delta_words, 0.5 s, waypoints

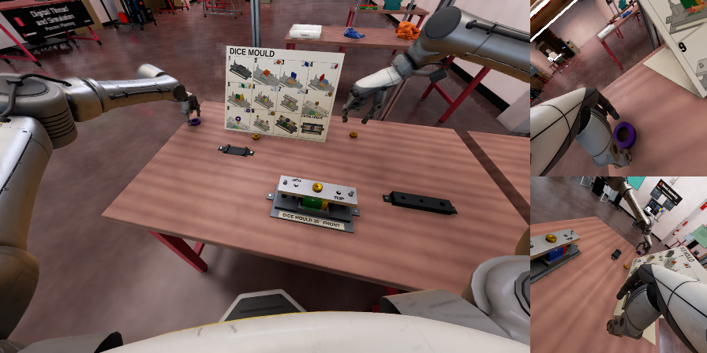R 288 314 502, 0 100 0, -98 0 18, 26, tips 14 22 134, 17 80 135, 6 47 80, -11 44 71. L -321 444 716, 0 100 0, -22 0 -98, 39, tips 12 -13 134, 16 -89 135, 7 -47 80, -11 -44 71. Base. Camera 467, 0 77 64, 100 0 0

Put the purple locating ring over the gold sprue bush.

R right 0 close 1t500501500i500499500m500500500r500500499 L down 9 tipaway 0 close 1t500500500i500502500m500500500r500500500 B500500500
